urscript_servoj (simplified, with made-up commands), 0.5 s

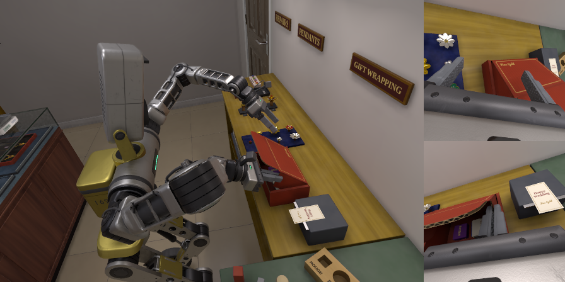R joints 131 20 -130 127 -139 71 127, 498 -79 129, 91 0 -42, -2 -100 -4, 2. L joints 126 49 -118 101 -77 43 36, 557 158 171, 57 -42 -71, -32 -91 28, 110. Torso joints 308. Base. Camera 321 -629 728, -2 80 -60, 99 -9 -14
right: servoj([2.2905, 0.3408, -2.2622, 2.2173, -2.4268, 1.2462, 2.2167])
right: rq_move(250)
left: servoj([2.2014, 0.8619, -2.0540, 1.7601, -1.3405, 0.7479, 0.6348])
left: rq_move(0)
set_torso([0.308])
set_base([0.000, 0.000, 0.0000])

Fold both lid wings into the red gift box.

right: servoj([2.2891, 0.3422, -2.2626, 2.2153, -2.4261, 1.2427, 2.2170])
right: rq_move(255)
left: servoj([1.9119, 0.5874, -1.8002, 1.2400, -0.8501, 1.0324, 0.1318])
